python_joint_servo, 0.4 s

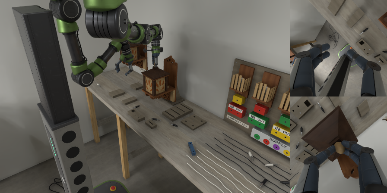R joints -38 64 23 -9 -109 -21, 625 199 1144, 15 23 -96, 51 82 27, 13, tips 0 -15 144, 12 16 146, -12 16 147. L joints 8 -2 126 15 -112 125, 408 290 1115, -18 33 -93, 56 -74 -37, 44, tips 0 31 145, 12 -30 146, -12 -30 146. Torso joints 824. Base. Camera -275 -934 1711, 50 71 -50, 81 -59 -3
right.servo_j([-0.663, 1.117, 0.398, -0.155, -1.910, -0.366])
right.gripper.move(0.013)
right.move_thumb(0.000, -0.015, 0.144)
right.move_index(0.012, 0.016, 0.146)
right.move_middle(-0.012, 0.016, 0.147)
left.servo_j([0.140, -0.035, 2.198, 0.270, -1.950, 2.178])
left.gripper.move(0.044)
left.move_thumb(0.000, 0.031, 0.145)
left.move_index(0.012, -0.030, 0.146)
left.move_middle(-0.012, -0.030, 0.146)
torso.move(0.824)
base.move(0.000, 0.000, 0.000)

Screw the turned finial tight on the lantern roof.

right.servo_j([-0.648, 1.124, 0.379, 0.267, -1.847, 0.669])
right.gripper.move(0.000)
right.move_thumb(0.000, 0.009, 0.133)
right.move_index(0.012, -0.003, 0.138)
right.move_middle(-0.012, -0.007, 0.137)
left.servo_j([0.139, -0.033, 2.196, 0.270, -1.950, 2.180])
left.gripper.move(0.043)
left.move_thumb(0.000, 0.030, 0.145)
